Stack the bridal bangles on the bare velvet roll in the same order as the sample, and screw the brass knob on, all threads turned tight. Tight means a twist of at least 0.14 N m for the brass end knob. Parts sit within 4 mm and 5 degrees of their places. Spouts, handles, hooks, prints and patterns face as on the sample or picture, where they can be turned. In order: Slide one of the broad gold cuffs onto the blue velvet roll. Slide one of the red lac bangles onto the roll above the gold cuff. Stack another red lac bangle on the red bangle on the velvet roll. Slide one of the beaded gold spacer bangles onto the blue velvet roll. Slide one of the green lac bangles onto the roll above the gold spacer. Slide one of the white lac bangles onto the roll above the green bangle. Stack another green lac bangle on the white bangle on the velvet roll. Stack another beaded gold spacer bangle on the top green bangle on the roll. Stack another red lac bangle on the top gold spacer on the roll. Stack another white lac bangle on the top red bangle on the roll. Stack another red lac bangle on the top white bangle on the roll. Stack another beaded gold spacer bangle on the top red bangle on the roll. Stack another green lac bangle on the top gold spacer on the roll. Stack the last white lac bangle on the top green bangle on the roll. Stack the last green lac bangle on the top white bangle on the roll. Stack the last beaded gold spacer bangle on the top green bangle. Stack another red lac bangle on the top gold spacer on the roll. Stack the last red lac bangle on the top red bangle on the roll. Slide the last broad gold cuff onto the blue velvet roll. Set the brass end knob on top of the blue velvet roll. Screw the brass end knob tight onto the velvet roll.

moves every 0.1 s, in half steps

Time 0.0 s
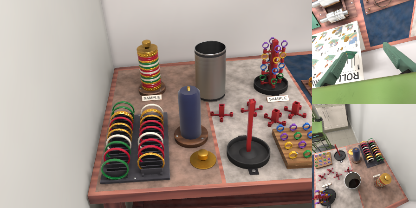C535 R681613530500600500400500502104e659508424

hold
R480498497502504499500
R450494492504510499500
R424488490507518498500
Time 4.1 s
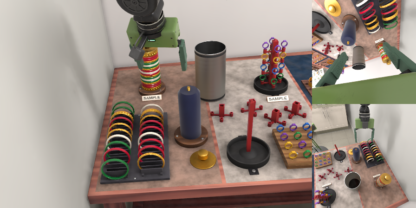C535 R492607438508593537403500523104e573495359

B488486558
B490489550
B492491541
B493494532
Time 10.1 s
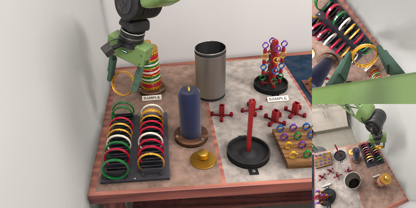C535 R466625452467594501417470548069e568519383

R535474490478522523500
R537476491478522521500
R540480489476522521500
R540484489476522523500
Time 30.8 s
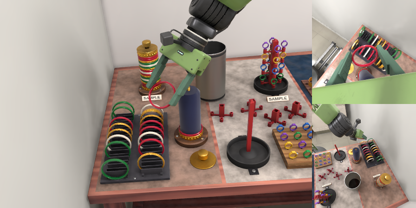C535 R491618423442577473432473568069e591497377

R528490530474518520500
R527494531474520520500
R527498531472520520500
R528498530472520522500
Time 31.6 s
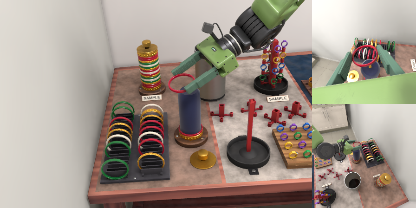C535 R505618438413540472465491593069e602503394

R524512527477518519500
R519512521482514514500
R511508513487508509500
R507502506
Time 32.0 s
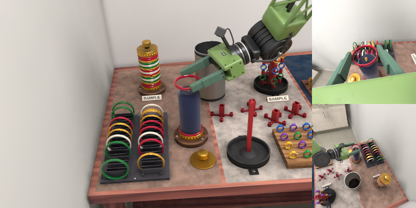C535 R508620442407528475474500597069e604508401

hold
hold
hold
R498520500
R498540500
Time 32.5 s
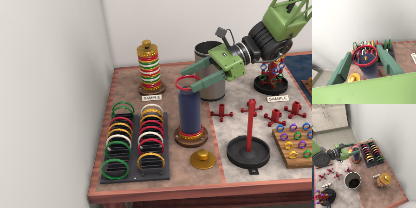C535 R508621442407528475474500597069e603509402

R500562500
R502572499
R500584500
R498588501
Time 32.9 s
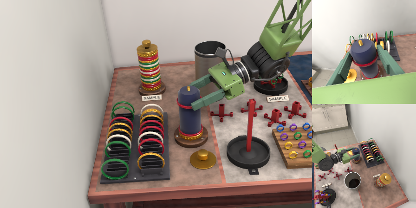C535 R508637442407528475474500597069e598519409

R500588500
R500584500
R500564500
R500540500
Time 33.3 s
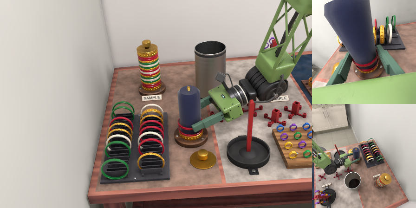C535 R508654442407528475474500597069e593532417

R502518500
hold
hold
hold
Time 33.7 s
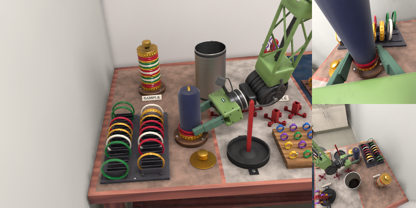C535 R508657442407528475474500597069e593533418

R500500500500500500511
hold
hold
hold
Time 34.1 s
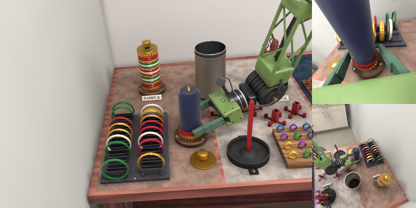C535 R508657442407528475474500597080e593533418

R500488500
R500466500
R500448498505498497500
R499444498513492491500
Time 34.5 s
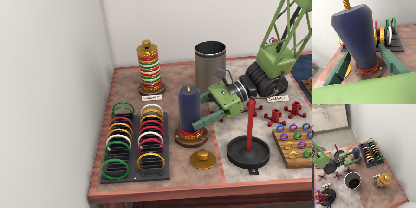C535 R508649442408530475473498596080e595528415

R499444498518486486500
R500442498523484481500
R500440498526482480500
R500440498528480478500
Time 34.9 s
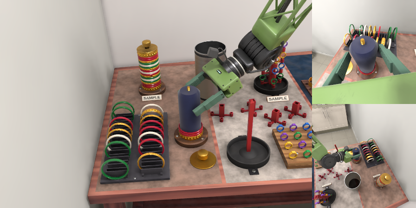C535 R508636441417548470460486590080e599514405

R500444498528480478500
R499440496526482480500
R496442493526482480500
R487448485528482478500
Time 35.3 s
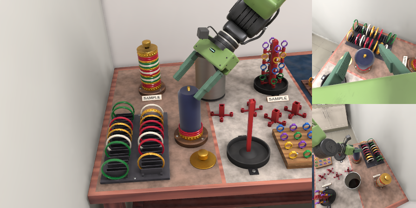C535 R508623440431566471444476579080e601503393

R479458470528480478500
R470470462526480478500
R465482456526482480500
R462488452526482480500
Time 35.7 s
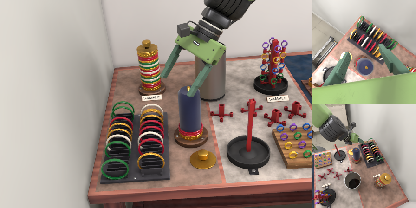C535 R501617431446581477429471565080e598496380

R464498452526480478500
R462506454528480478500
R462512454528482480500
R464518454526482480500
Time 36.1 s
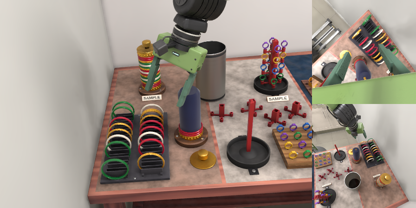C535 R493619421463592488416472547080e590494368

R467526457526480480500
R469534459528480478500
R471538460528482478500
R472542464528482480500
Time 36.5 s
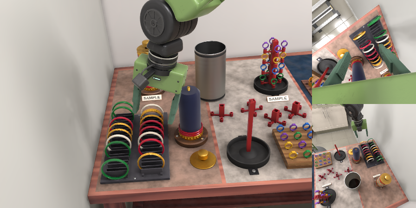C535 R487625413477597501408478531080e579496359

R478548472526480480500
R483554477526480478500
R486558482528482478500
R491558487528482480500
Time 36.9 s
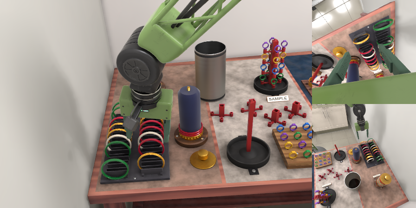C535 R483638407493597521401490511080e567502353

R496560493525482481500
R499558498523484483500
R500558500515490487500
R501560502
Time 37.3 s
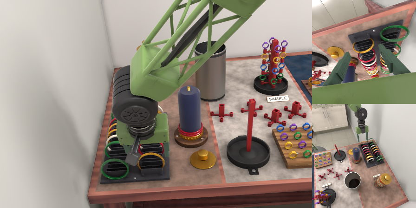C535 R482652407500594534400500501080e557509350

R502558500
R500548500
R500532500
R500514500
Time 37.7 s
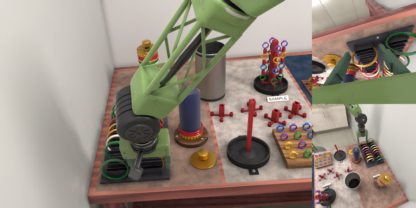C535 R482661407501594534400500501080e552515352

hold
hold
hold
R500500500500500500486
hold
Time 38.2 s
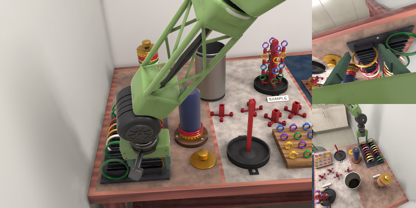C535 R482661407500594534400500501077e552515352

hold
hold
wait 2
R500492500500500500496
R500480500
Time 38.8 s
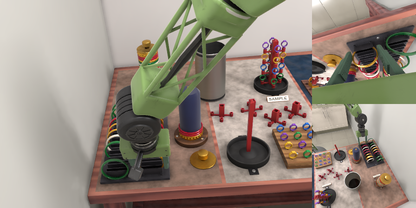C535 R482660407501594534400500501069e553515352

R500464500
R500450500
R500444498495504503500
R500448498485510509500
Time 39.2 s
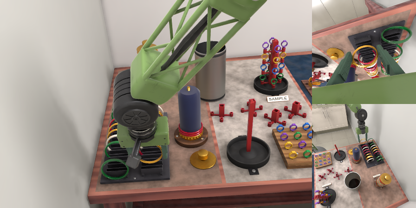C535 R482650407500594533400499502069e557510350

R498450500478514515500
R498450500475516519500
R500450500472518520500
R501450502470518519500
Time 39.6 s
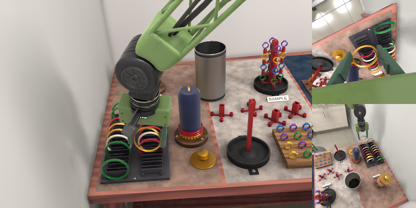C535 R482641406492598519401489514069e566503353

R504452507470518519500
R508454510470520519500
R511456515470520519500
R514458520470518519500
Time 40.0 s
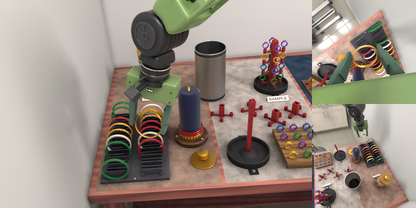C535 R483630408479598499407480531069e576498359

R517460523472518520500
R522466528472518520500
R523474530470518519500
R525478533470520519500
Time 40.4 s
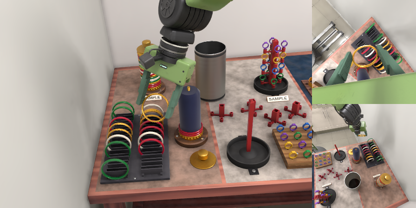C535 R487622414463591483416475548069e585496367

R526482535470520519500
R528484536472518520500
R528490538472518520500
R528492536470518519500
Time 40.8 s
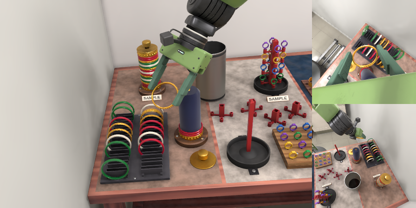C535 R493618421447580471428476565069e592497377

R530496538470518519500
R530500538472518520500
R530502538472520520500
R528504538470520519500
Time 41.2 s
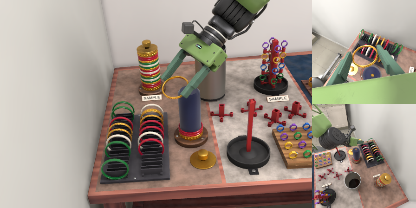C535 R500617430432563464442482579069e598500387

R528506538470518519500
R528510538472518520500
R527512533475518519500
R522512528475516517500
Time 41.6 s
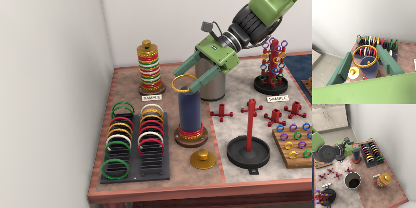C535 R507619439417542464458494590069e602506398

R514506520483512512500
R506504508492506506500
hold
hold
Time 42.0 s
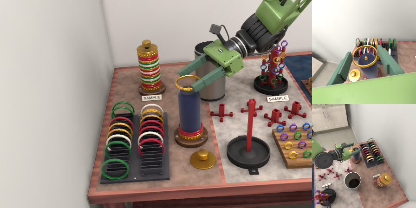C535 R508620441413534465463499593069e603509402

hold
R498518500
R498538501
R500558502
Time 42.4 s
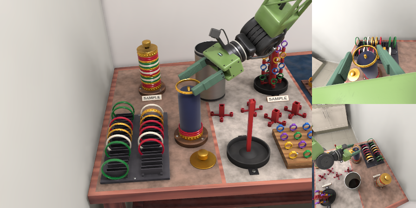C535 R508623441413535465463499593069e602511404

R502568500
R500580500
R500586500
R500584500
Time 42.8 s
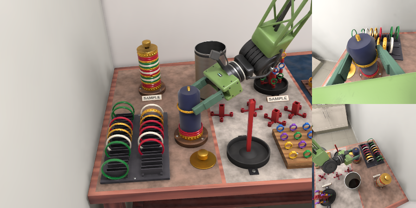C535 R508641441413534465463499593069e597522411

R500578500
R500560500
R500540500
R502518500
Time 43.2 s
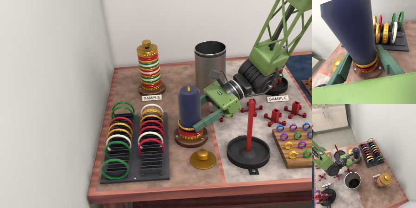C535 R508654441413534465463499593069e594531417

R500504500
hold
hold
R500500500498500500511
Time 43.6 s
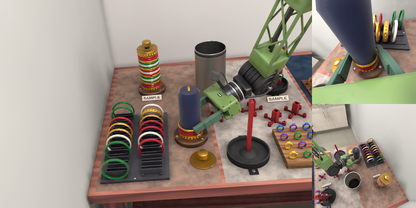C535 R508655441413535465463499593069e593532417

hold
R500500500500500500500
hold
R500496500
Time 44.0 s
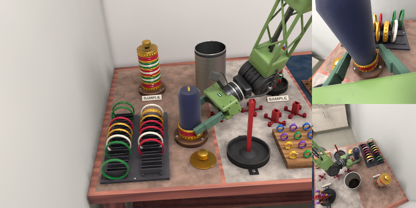C535 R508655441413534465463500593080e593532417

R500476500
R500454500502498499500
R500438498510494494500
R500434498517488490500
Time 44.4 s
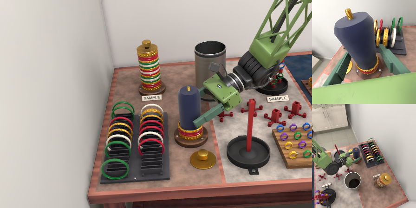C535 R508647441414537464461498592080e596525413

R500426498522482485500
R500424498525480481500
R500424498527480482500
R495426495529480482500
